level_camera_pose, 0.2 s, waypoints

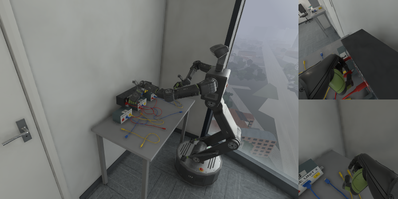R 325 712 1695, -63 77 12, 18 0 98, 11, tips 17 29 106, 18 65 108, 7 44 74, -10 40 66, -22 39 60. L -130 726 1303, -16 94 32, 60 -16 78, 1, tips 19 -34 107, 19 -56 108, 7 -45 63, -10 -43 56, -22 -42 51. Base. Camera 1609, 2 46 89, 100 -5 0
R581678674437577512518500598011t500500500i500500500m500500500r500500500l500500500 L467682576484594532560484578001t500500500i500500500m500500500r500500500l500500500 B500500500

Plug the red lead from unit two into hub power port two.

R581678674437577512519500598010l500500499 L467682576484593532560483578000t500496498i500504498m500500501r500500501l501500501
